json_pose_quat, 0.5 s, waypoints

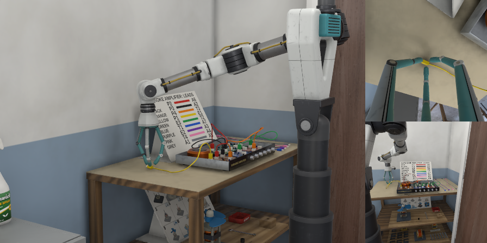R 681 -26 867, -5 0 -100, -100 4 5, 23, tips 0 -18 200, 16 9 199, -16 9 200. Base. Camera -606 1649 1345, 55 -82 -15, -83 -56 0
{"arm": {"position": [0.681, -0.026, 0.867], "rotation": [0.019, 0.692, -0.722, -0.020], "gripper": 0.023, "thumb": [0.000, -0.018, 0.200], "index": [0.016, 0.009, 0.199], "middle": [-0.016, 0.009, 0.200]}, "base": [0.000, 0.000, 0.000]}

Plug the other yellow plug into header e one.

{"arm": {"position": [0.673, -0.017, 0.872], "rotation": [-0.017, 0.620, -0.784, 0.010], "index": [0.015, 0.009, 0.199], "middle": [-0.015, 0.009, 0.200]}}
